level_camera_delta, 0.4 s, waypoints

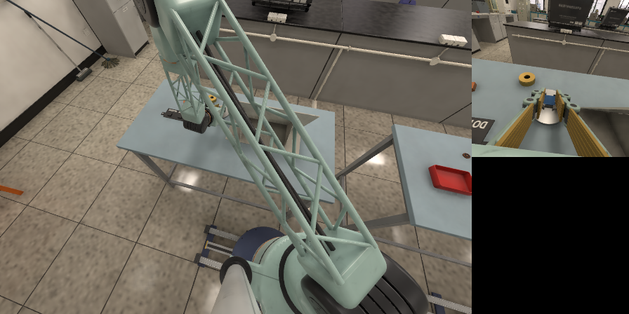R -97 758 754, 22 55 80, 96 0 -27, 29. Base. Camera 1629, 0 88 48, 100 0 0

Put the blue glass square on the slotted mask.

R500500500500500500513
